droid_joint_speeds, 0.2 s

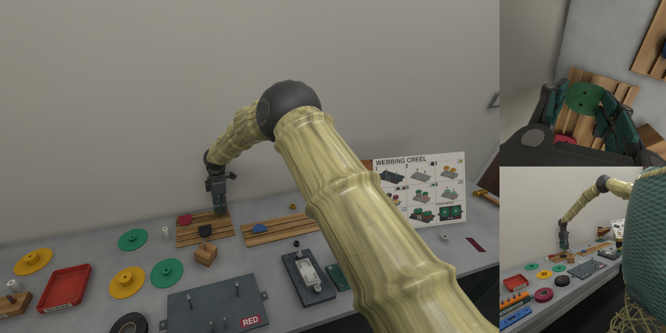R joints 114 -15 19 67 -16 -48 107, 871 115 68, 0 0 -100, -97 -26 0, 57. Torso joints 688. Base. Camera 140 -1 737, 84 -1 -54, -2 -100 0

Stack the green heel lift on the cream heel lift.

[0.06, 0.04, 0.02, 0.10, -0.02, 0.03, -0.08, 0.56, 0.000, 0.000, 0.000, 0.00]
